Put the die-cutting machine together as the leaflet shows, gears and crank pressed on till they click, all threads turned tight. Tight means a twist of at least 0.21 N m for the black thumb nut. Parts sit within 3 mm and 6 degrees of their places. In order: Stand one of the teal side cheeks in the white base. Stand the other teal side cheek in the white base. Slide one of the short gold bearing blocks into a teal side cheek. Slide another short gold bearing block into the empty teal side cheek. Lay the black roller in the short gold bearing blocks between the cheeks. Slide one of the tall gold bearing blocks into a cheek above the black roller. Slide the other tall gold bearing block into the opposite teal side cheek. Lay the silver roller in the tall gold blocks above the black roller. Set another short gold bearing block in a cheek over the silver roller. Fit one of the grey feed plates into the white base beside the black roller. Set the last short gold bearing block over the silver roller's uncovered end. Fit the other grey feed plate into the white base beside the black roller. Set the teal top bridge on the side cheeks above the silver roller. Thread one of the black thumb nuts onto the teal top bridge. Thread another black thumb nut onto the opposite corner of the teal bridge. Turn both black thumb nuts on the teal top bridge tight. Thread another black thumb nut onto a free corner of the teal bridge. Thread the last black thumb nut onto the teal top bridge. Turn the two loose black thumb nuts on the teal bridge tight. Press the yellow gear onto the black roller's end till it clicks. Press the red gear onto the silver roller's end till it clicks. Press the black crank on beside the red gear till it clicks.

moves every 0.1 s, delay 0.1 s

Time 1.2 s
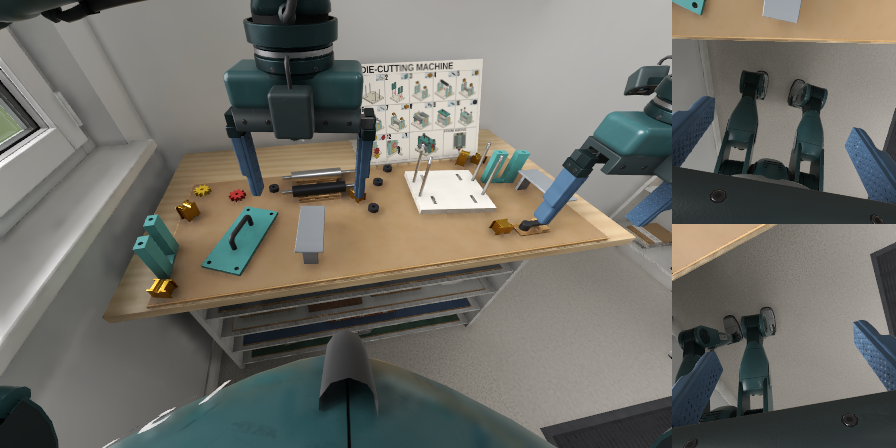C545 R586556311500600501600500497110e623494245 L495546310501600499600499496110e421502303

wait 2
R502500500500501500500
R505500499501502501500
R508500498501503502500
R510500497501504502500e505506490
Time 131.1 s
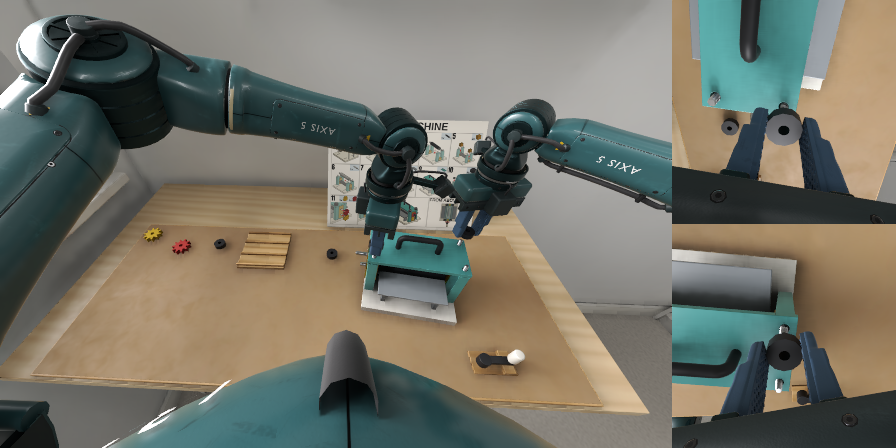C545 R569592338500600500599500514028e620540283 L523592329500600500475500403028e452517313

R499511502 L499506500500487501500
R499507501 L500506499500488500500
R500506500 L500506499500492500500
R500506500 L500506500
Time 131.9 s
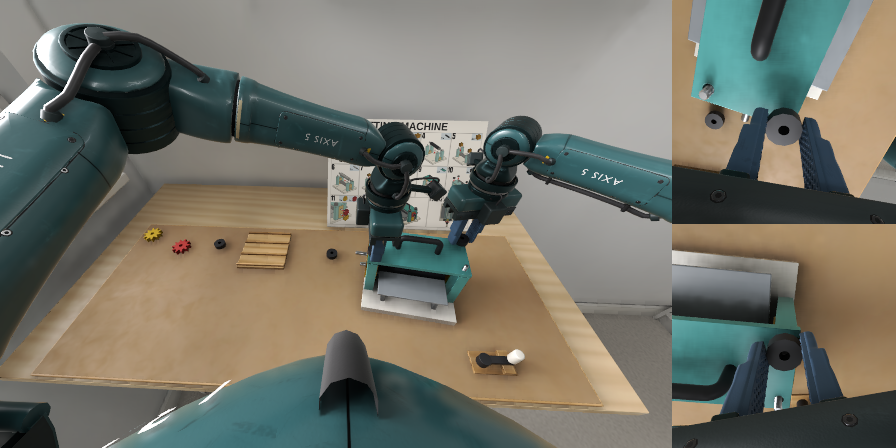C545 R569598339500600499599500515028e619543284 L523597329499600500495500400028e454519313

hold
hold
hold
R500502501500523500500e501497499 L500500500499523500500
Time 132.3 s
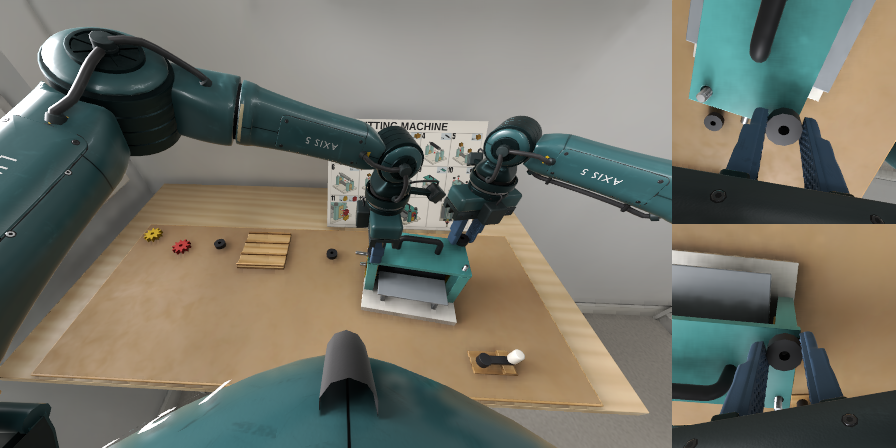C545 R569598339500600499599500515028e619543284 L523598329499600500495500400028e454519313

R501502501500546500500 L500500499499547500500
R501502500500554500500 L500501499499554500500
R500502500499555500500 L500501499499554500500
R500502500499556500500 L500501500500555500500
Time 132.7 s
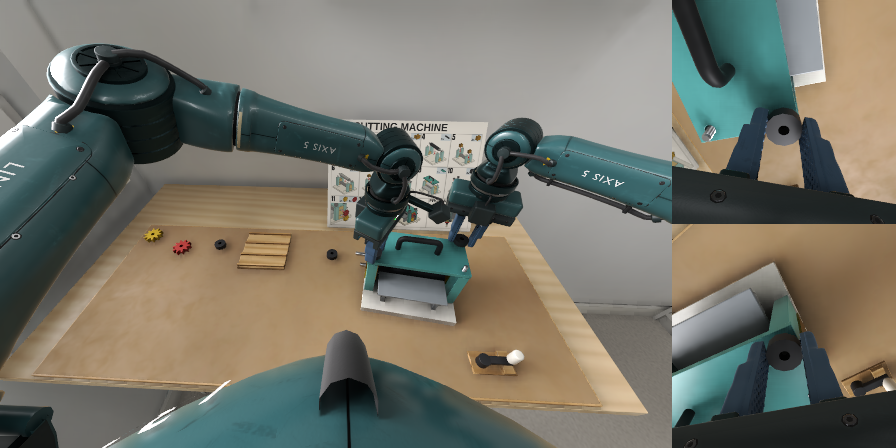C545 R569599339499600499588500452028e620543283 L523599329499600500434500424028e453522314

R500502500500555500500 L500500499500555500500
R500502500499555500500 L500500499499555501500
R500502500499556500500e500500500 L500500499499555501500
R500501500499555499500 L500500499499554501500
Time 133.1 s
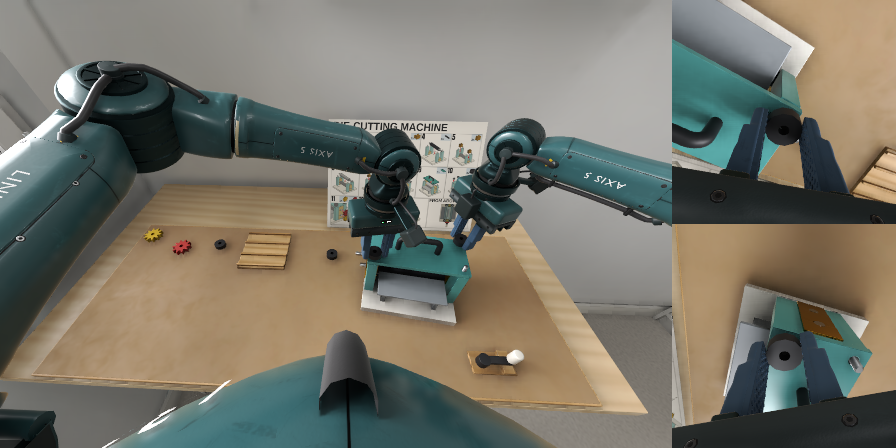C545 R569599339499600500524500403028e620544283 L523599329500600501400500498028e451525315

R499501500499556500500 L500500499499555501500
R499501500499556500500 L500500499499555501500
R499501501499556500500 L500500499499555501500
R499501501499555500500 L500500499499555501500
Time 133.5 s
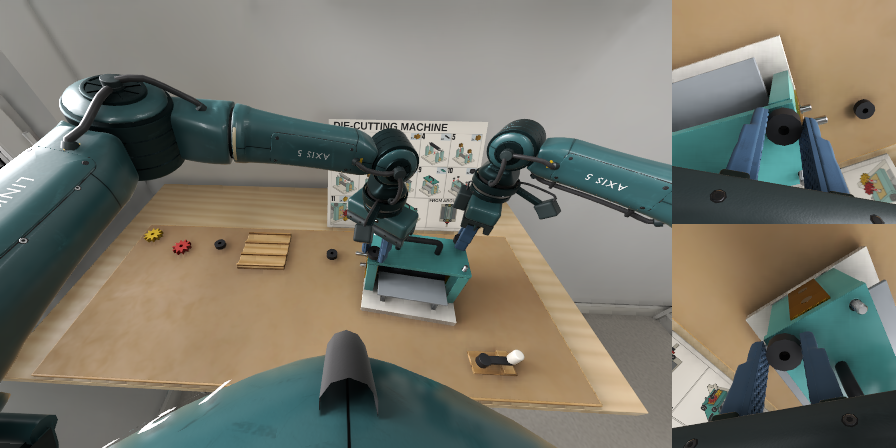C545 R569599338499600501444500417028e620544282 L522599329501600501431500572028e450528315

R499501501499556500500e499498502 L500500499499555501500
R499501501500556500500 L500500499499555501500
R499501502500556500500 L500500499499556501500
R499501502500555500500 L500500499499555501500
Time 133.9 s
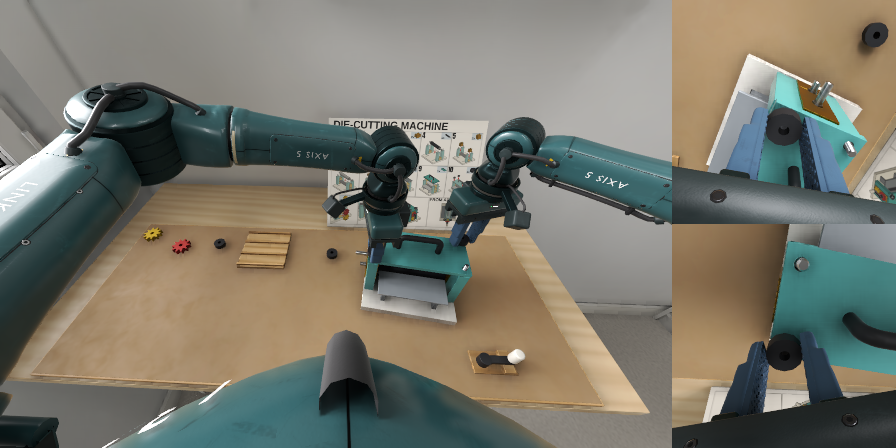C545 R569598338500600500401500486028e620543283 L522598329501600500507500600028e449530316

R499501502500556500500 L500500499499555501500
R500501502500556500500 L500500499499555501500
R500501502500556500500 L500500499499555501500e501500500
R500501502500556500500 L500500499499555501500
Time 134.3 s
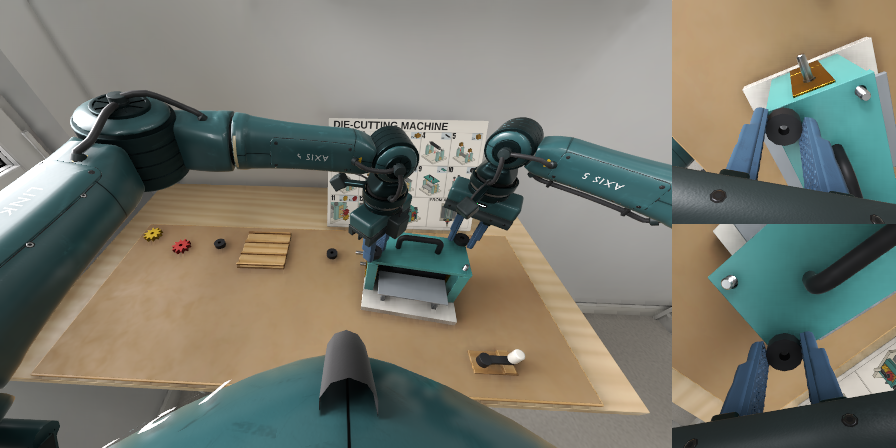C545 R568599338500600500423500564028e620544283 L523598329501600500579499562028e449532316

R500501502499556500500 L500500499499555501500
R500501502499556500500 L499500499499555501500
R501501502499556500500 L499500499499555502500
R501501502499555500500e500499500 L499500499499555502500
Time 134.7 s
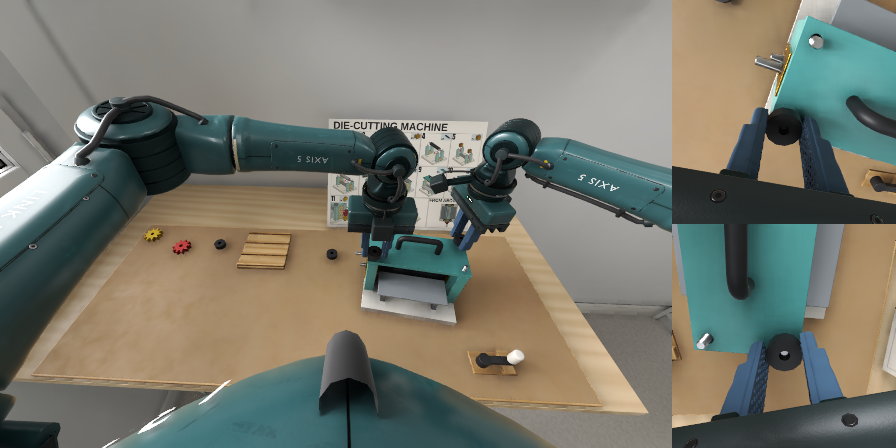C545 R568599339500600500496500600028e619546283 L523598329501600499599499483028e449533316

R501501502499552500500 L499500499499551502500
R501501501499533500500 L499500499499532502500
hold
L499500499500502501500
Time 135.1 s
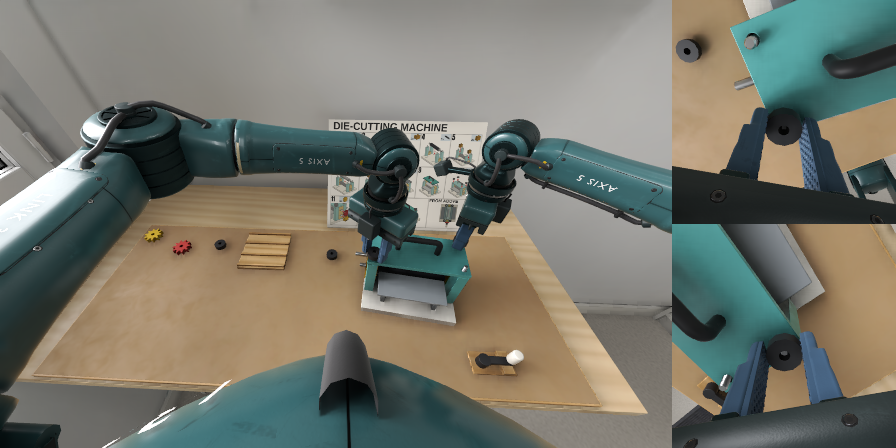C545 R568599339500600500553500585028e619546283 L523599329500600499572499430028e449535316

R501501501499501500500
hold
R501501501499497500510 L499500499500496501510
R500501501500477500508 L499500499500476501508
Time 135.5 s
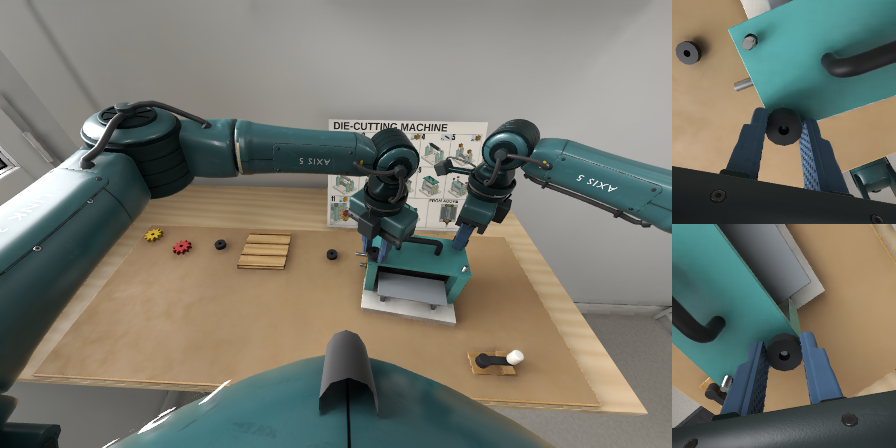C545 R568599339500600500553500585028e619546283 L523599329501600499572499430028e449535316

R500501500500456500500 L500500500500455501500
R500500499500447500500 L500500500501447501500
R500500499500445500500 L499500501501445500500
R500500499500445500500 L499500501501445500500
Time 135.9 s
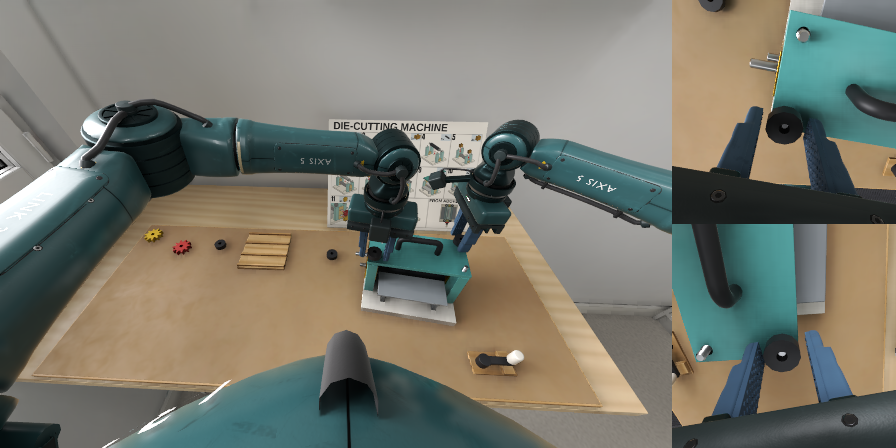C545 R568600339500600500491500600036e619546283 L523599328500600499599500488036e449534316

R500500499500445500500e502496499 L499500500500445500500e500494500
R501500499500445500500 L501500500501445500500
R501499499501445501500 L501499500501445500500
R500500500501445501500 L500499499501445499500
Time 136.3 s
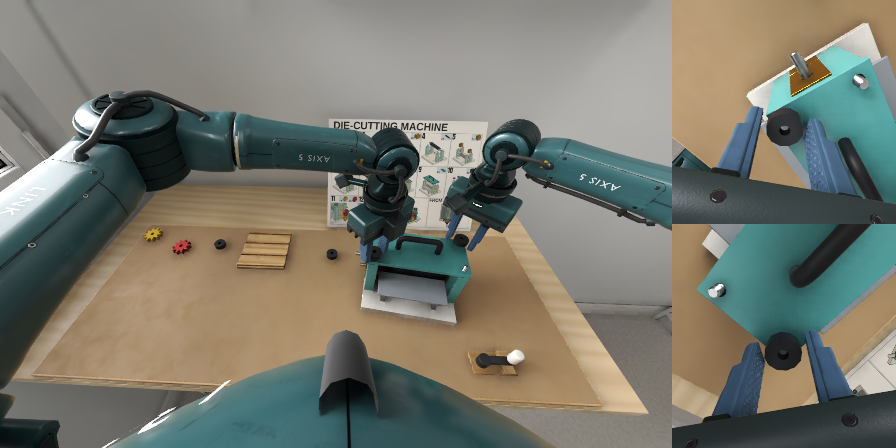C545 R569599339500600500420500560036e620545283 L522599329500600499575500566036e449532316

R500500500500446500500 L499500499501446499500
R500500500500445500500 L499501500500445500500
R500500500501445500500e501497499 L500500500500445500500
R501501500501445500500 L501500500501445500500
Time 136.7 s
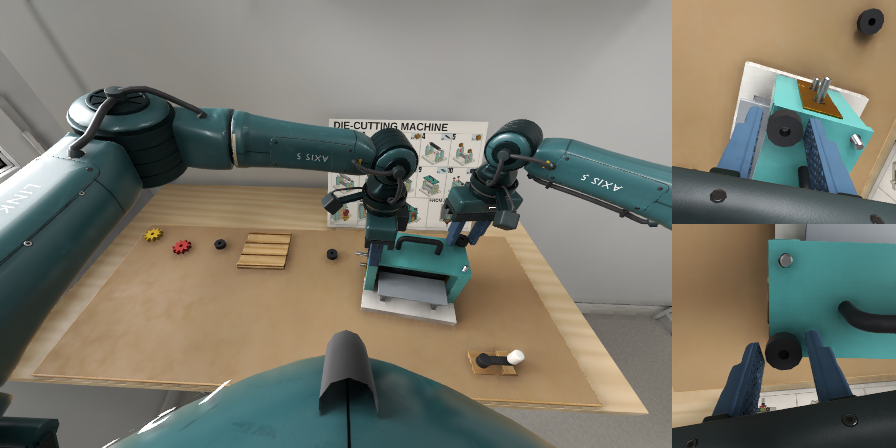C545 R569599338500600500402500481036e620545283 L522599328501600500501500600036e449531316

R501500500500446500500 L501500500501446500500e503494499
R501500501500445500500 L500500500500445500500
R500500501500445501500e500498500 L500500500500445499500
R500499501500445501500 L500500500501445499500
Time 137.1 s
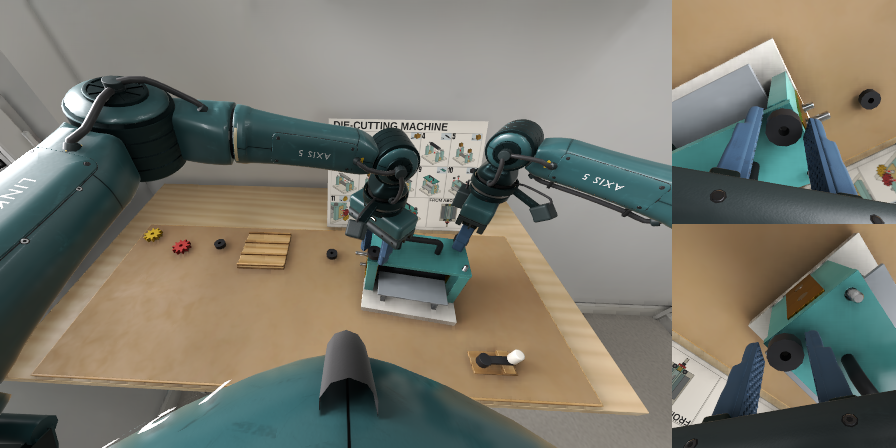C545 R569599339499600500448500414036e620544283 L522599328500600500427500568036e450528315

R500500500501446500500 L500500500501446500500
R500501500501445500500 L501500500500445500500
R500500501500445500500 L501499500500445500500e505492498
R500500501500445500500e499497502 L500500500501445500500
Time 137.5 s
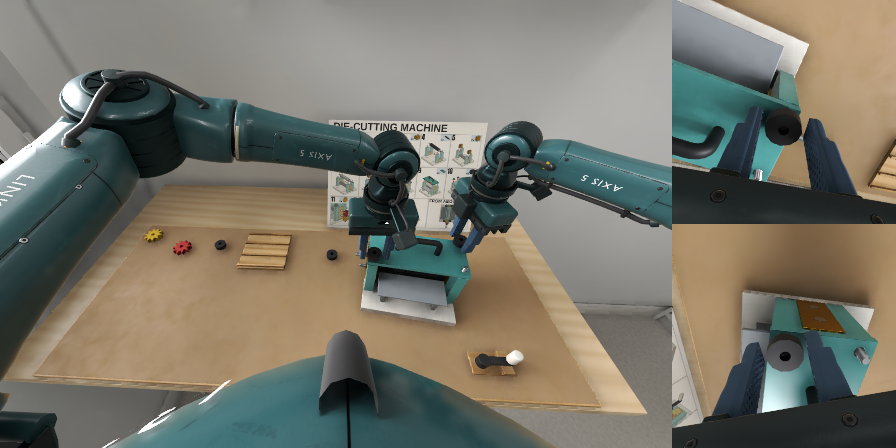C545 R569600339499600500528500404036e620544283 L522599328500600500400500492036e451527315

R500500501500445501500 L500500500501445500500
R500499500500445501500 L500500500500446500500
R499500500501445500500 L500500500500445500500
R499500500501445500500 L500500500500445500500
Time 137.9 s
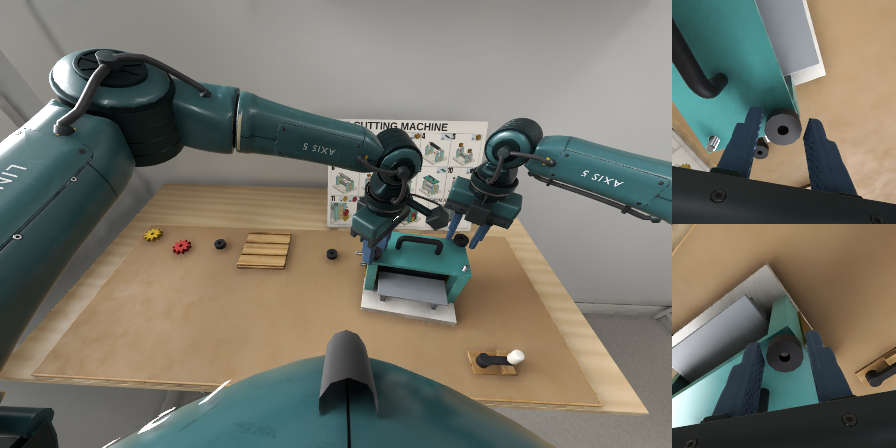C545 R569599339499600499590500457036e620543283 L522599329499600500439499421036e452523314

R499500500500449500500 L500500500500449500500
R500500500500468500500 L500500500501468500500
R500500500500489500500 L500500500500489500500
R500500500 L500500500
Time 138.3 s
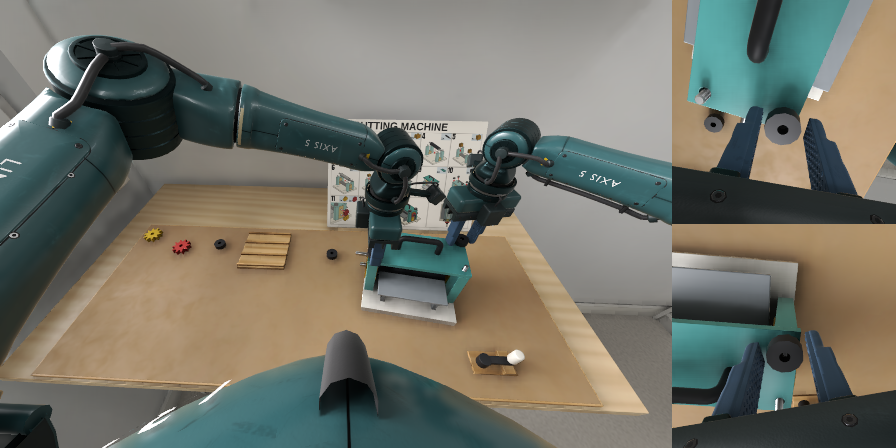C545 R569599339500600499599500515036e619543284 L522598328499600500494500400036e453520314

R500500500500500500500 L500500500500500500500
hold
hold
R500500500500523500464e500498500 L500500500500523500464
R501500500500547500500 L500500500500547500500
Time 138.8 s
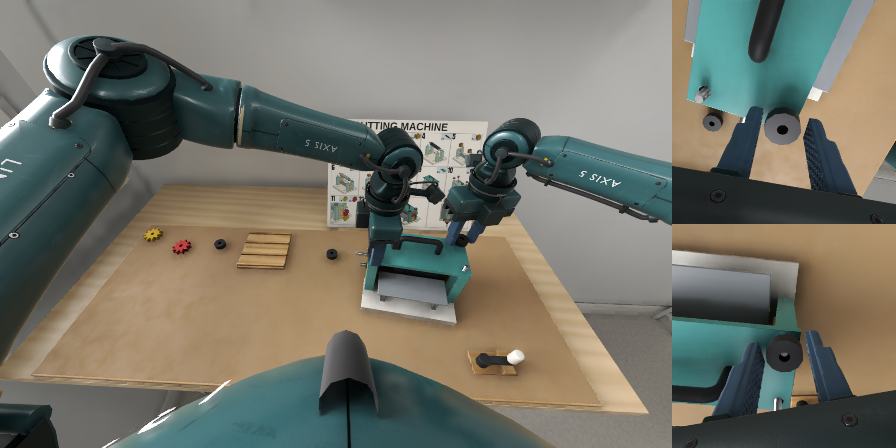C545 R569599339500600499599500515036e619543284 L523598328499600499495499400036e453520314

R501500500500554500500 L500500500499554500500
R500501500499554500500 L500500499499554500500
R500501500499555500500e501499499 L500500499499554500500
R500501500500554500500 L500500499499554500500
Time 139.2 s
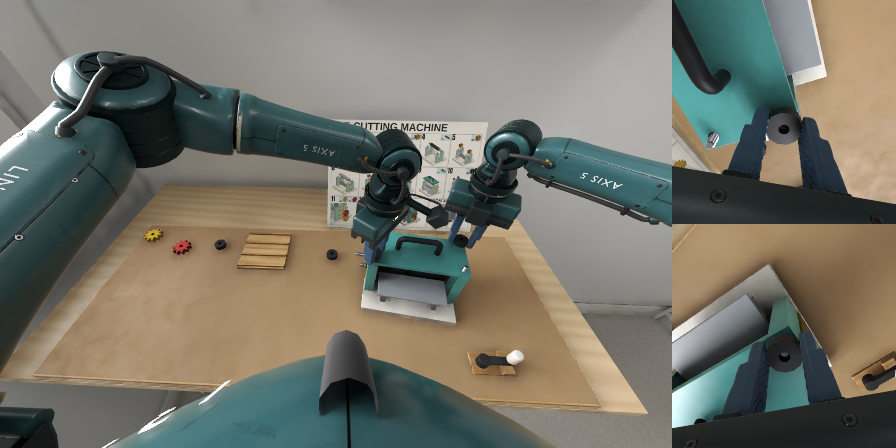C545 R569600339499600499582500442026e620544283 L522599329499600501427500432026e452524314

R499501500500555500500 L500500499499555501500
R499501500500555500500 L500500499499556501500
R499500500499555500500 L500500499499556501500
R499500500499555500500 L500500499499555501500
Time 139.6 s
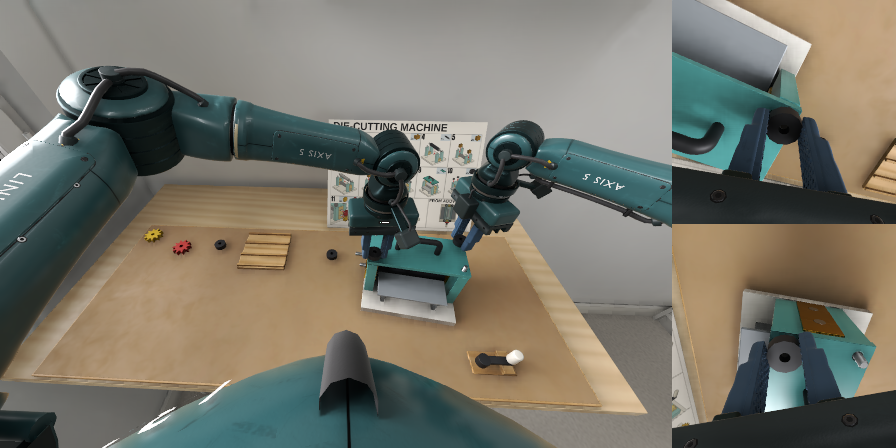C545 R569600339499600500513500401026e620544282 L522599329501600501400500508026e450526315

R498500500499555500500e499498502 L499500499499555501500
R498500501499555500500 L499500499499555502500e499504500
R498500501499554500500 L499500499499554502500
R499500502499555500500 L499501499499555502500
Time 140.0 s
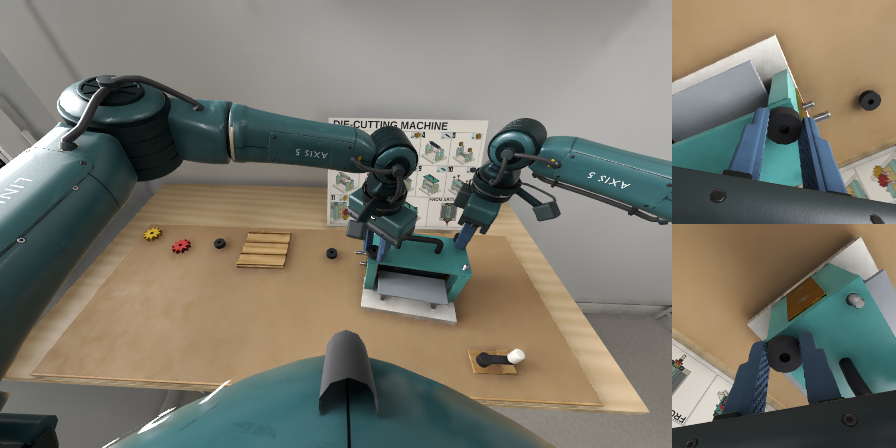C545 R569599338499600501435500424026e621543282 L522598329502600501439501579026e449528315

R499500502499556500500 L499501499499555501500
R499501502499556500500 L499501499499555501500
R499501502500555500500 L499501499500555501500
R499501503500555500500 L499501499500555501500
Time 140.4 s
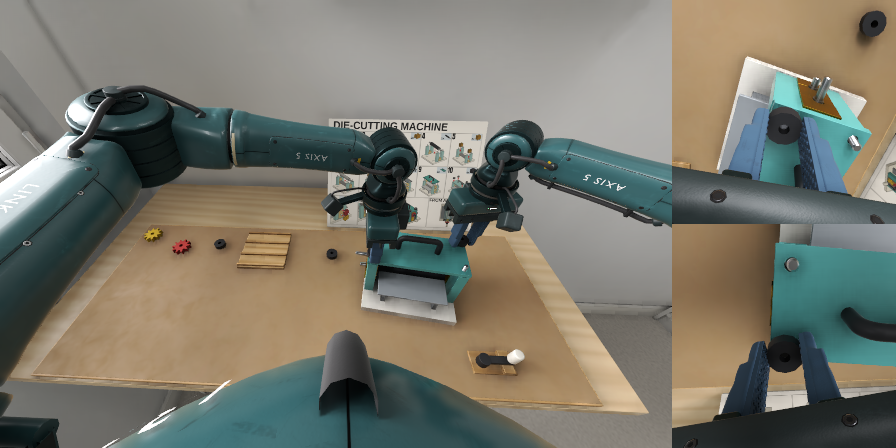C545 R569599338500600500400500497026e620544283 L523598329502600500517500598026e449531316

R500500503500556500500 L499501500500556502500
R500500503500556500500 L499501500500556502500
R500500503500554500500 L499501500500554501500
R501500503500555500500 L499501500499555501500
